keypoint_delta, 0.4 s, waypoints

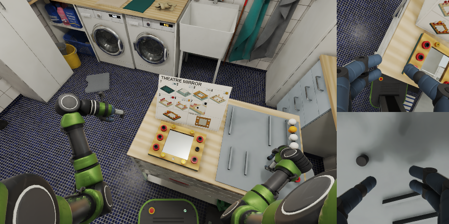R 540 883 248, -2 100 -1, -50 -2 -86, 48, tips 0 -33 145, 12 32 147, -12 32 147. L -249 680 407, 19 94 28, 98 -21 5, 32, tips 0 25 146, 12 -24 147, -12 -24 146. Base. Head 0 57. Camera 967, 0 84 54, 100 0 0

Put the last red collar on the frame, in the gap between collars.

R645510437523501485474500517t500500500i500500500m500500500 L501500500495501500503499500t500500500i500500500m500500500
